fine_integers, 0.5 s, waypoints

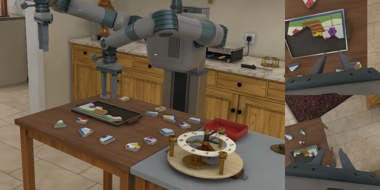R 618 -401 283, 0 0 -100, -46 -89 0, 53. L 449 -141 59, 0 1 -100, -12 -99 -1, 54. Base. Camera 1874 923 607, -82 -50 -29, -53 85 4
61795,-40075,28303,-30530,7381,29,5339,44940,-14056,5892,-31289,1814,-60,5376,0,0,0

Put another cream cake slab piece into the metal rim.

61788,-40085,28304,-30531,7382,22,5339,33791,-24391,4621,-31116,-4334,73,6176,-13,-1,-3
